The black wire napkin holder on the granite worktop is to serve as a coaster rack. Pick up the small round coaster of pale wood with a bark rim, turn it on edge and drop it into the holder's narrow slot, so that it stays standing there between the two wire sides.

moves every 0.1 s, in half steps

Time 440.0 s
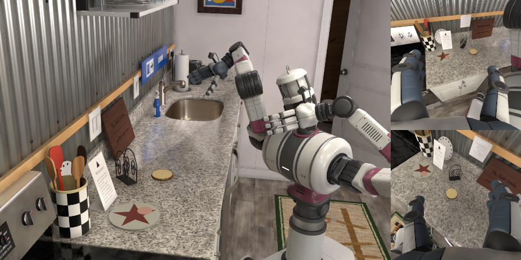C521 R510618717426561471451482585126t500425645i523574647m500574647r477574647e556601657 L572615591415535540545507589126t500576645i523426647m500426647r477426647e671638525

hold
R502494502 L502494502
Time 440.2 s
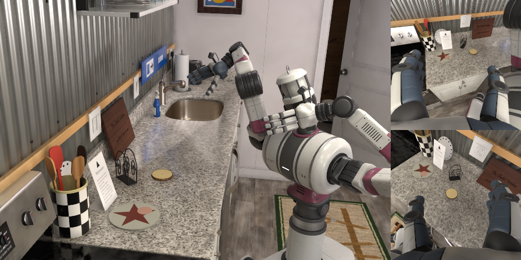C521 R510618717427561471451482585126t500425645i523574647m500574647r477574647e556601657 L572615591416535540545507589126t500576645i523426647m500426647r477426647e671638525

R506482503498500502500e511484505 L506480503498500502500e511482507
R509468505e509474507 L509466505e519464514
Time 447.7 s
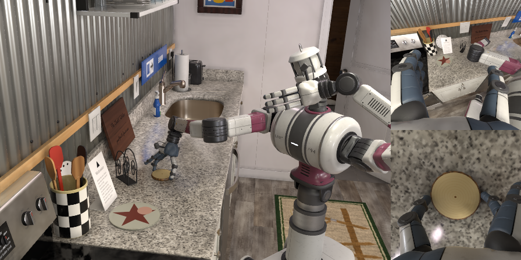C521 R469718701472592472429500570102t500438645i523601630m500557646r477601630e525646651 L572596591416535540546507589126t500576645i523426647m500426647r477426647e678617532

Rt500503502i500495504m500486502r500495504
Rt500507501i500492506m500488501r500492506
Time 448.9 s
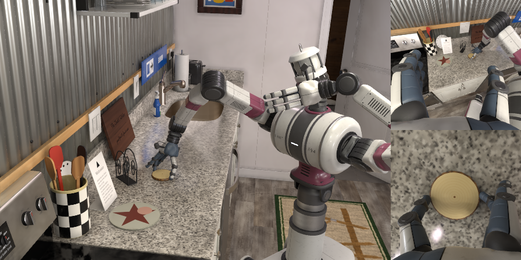C521 R469718701472592472429500570098t500439646i523587642m500555646r477588641e522607677 L572596591416535540546507589126t500576645i523426647m500426647r477426647e678617532

R505500489500496500500e504468548
R512500477500494498500e509484507
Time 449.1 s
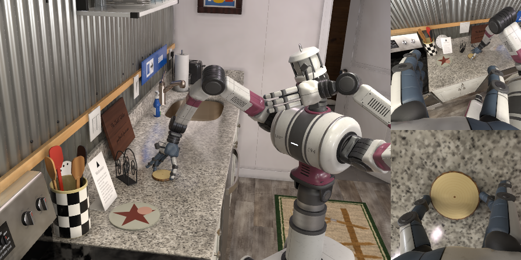C521 R470718700472592471428500569098t500439646i523587642m500555646r477588641e523603683 L572596592416535540546507589126t500576645i523426647m500426647r477426647e678617531

R520500458500488498500
R529500441500482500500
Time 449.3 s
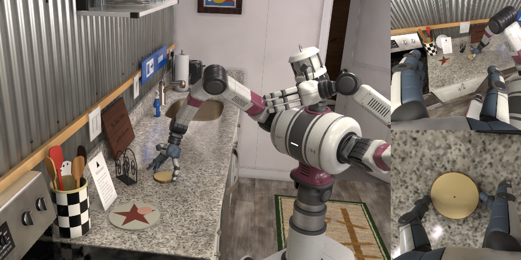C521 R472718694474592470424500565098t500439646i523587641m500555646r477588641e524602682 L571596591416535540546507589126t500576645i523426647m500426647r477426647e678617531

R537500424500478500500e525484468
R542500410500474500500e528482471
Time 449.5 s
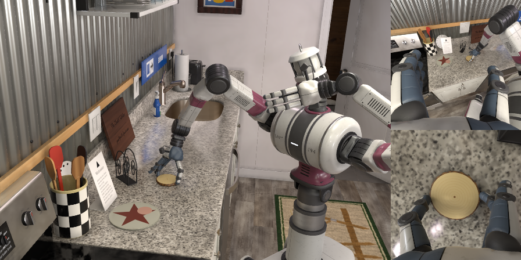C521 R477718686477592468419500559098t500439646i523587641m500555646r477588641e527601678 L572596592416535540546507589126t500576645i523426647m500426647r477426647e678617532

R546500405500472500500e529484467
R548500405500472500500
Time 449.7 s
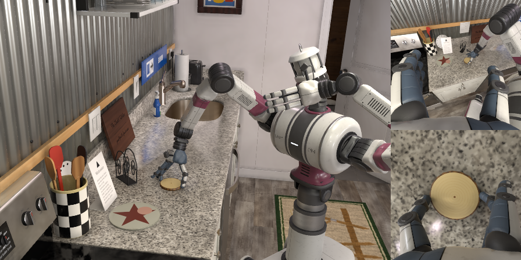C521 R482718676480592466413499550098t500439646i523587641m500555646r477587641e530599675 L572596591416535540546507589126t500576645i523426647m500426647r477426647e678617532

R548500405500472498500
R546500405498472498500
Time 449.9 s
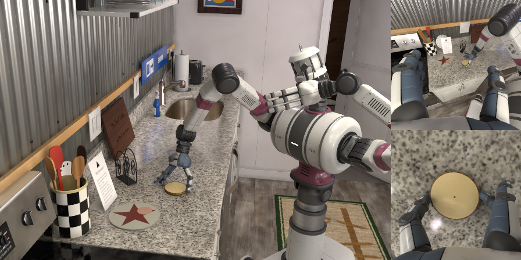C521 R487718666484592465409500541098t500439646i523587641m500555646r477587641e534598669 L572596591416535540546507589126t500576645i523426647m500426647r477426647e678617532

R546500405498472500500
R546500405498472500500
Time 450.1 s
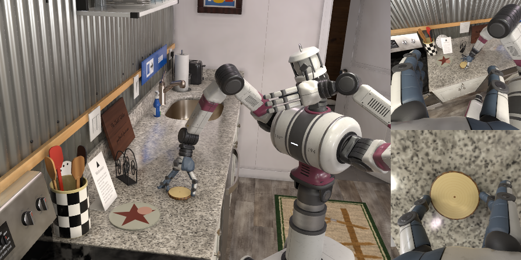C521 R492718656487592463405499531098t500439646i523587641m500555646r477587641e538597665 L571596591416535540546507589126t500576645i523426647m500426647r477426647e678617532

R547500403500474500500
R545500403500474500500
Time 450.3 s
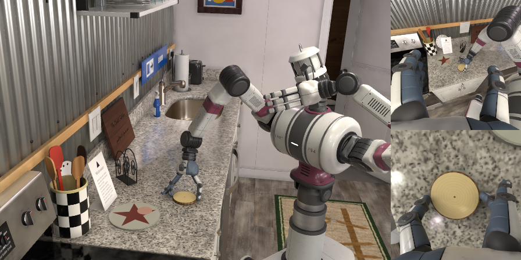C521 R497718645491592462402499522098t500439646i523587641m500555646r477587641e542597659 L572596591416535540546507589126t500576645i523426647m500426647r477426647e678617532

R546500405500472498500e526498478
R546500405498472498500e514494495
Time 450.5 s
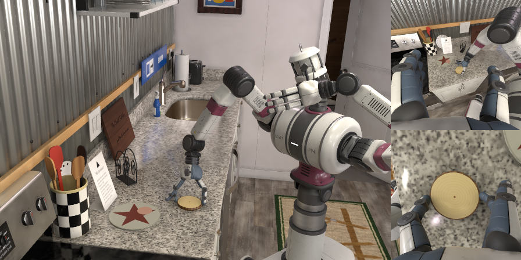C521 R502718635496592461401500512098t500439646i523587641m500555646r477587641e546597656 L572596591416535540546507589126t500576645i523426647m500426647r477426647e678617532

R546500405498472500500e510494499
R545500403498472500500e515498489
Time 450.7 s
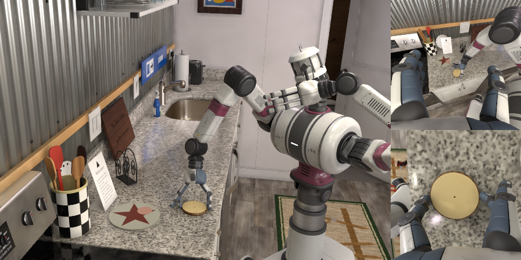C521 R507718625499592461400500501098t500439646i523587641m500555646r477588641e547597656 L572596592416535540546507589126t500576645i523426647m500426647r477426647e678617532

R545500403500472500500e512506483
R546500405500474500500e516510476
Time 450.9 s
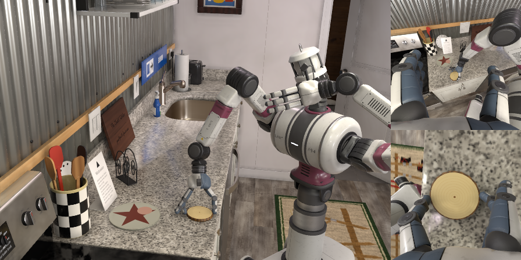C521 R512718615503592461400500491098t500439646i523587641m500555646r477588641e549597653 L572596591416535540546507589126t500576645i523426647m500426647r477426647e678617532

R541500416498476498500e510512481
R535500426498478498500e508514481
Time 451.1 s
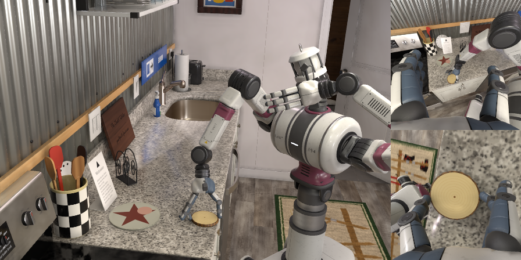C521 R516718607507592461401500483098t500439646i523587641m500555646r477588641e551598651 L572596591416535540546507589126t500576645i523426647m500426647r477426647e678617532

R527500441500482500500e505510488
R522500454500486500500e499508492
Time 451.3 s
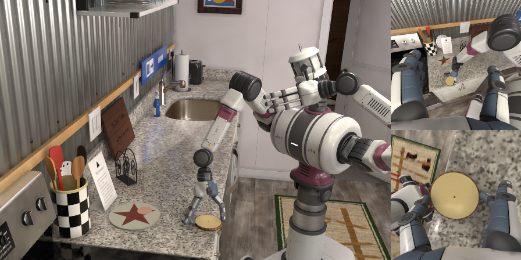C521 R519718601509592463403500477098t500439646i523587641m500555646r477588641e552600649 L572596591416535540546507589126t500576645i523426647m500426647r477426647e678617532

R515500468498492500500
R508500481498494500500
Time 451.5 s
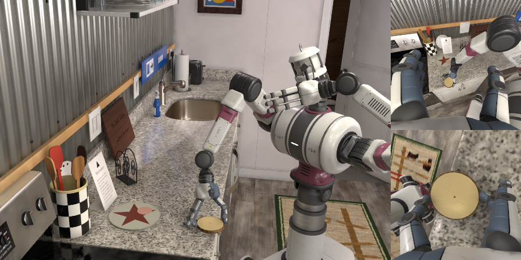C521 R521718598510592462403500474098t500439646i523587641m500555646r477588641e552600648 L572596591416535540546507589126t500576645i523426647m500426647r477426647e678617532

R505500491
hold
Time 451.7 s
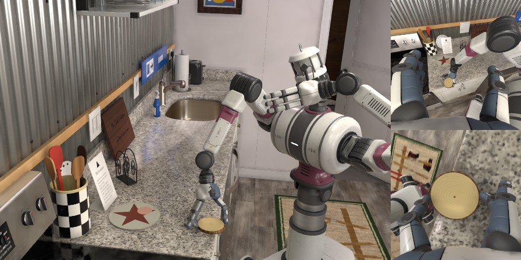C521 R521718597510592462404500473098t500439646i523587641m500555646r477588641e553601648 L572596591416535540546507589126t500576645i523426647m500426647r477426647e678617532

hold
Rt500508501
Rt500504501i500501499m500493501r500501500
Rt500499500i500501500m500501500
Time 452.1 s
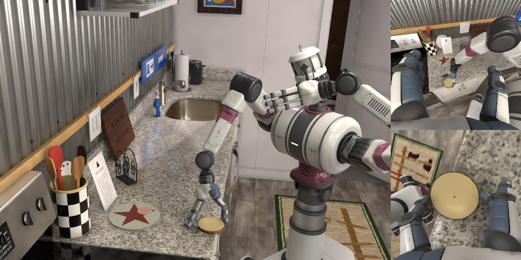C521 R521718597510592462404500473098t500439646i523587641m500555646r477588641e552601648 L572596591416535540546507589126t500576645i523426647m500426647r477426647e678617532

Rt500498500m500502500
Rt500497500i500501499m500503500
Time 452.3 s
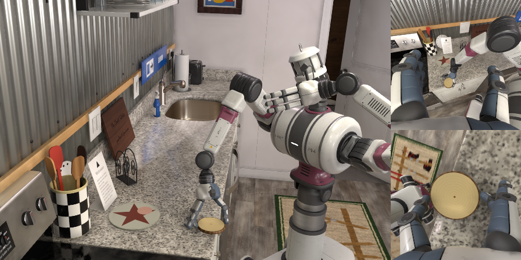C521 R521718597510592462404500473101t500438646i523586642m500556646r477588641e552601648 L572596591416535540546507589126t500576645i523426647m500426647r477426647e678617532

Rt500496500m500504500r500498501
Rt500492500i500506496m500510500r500504497
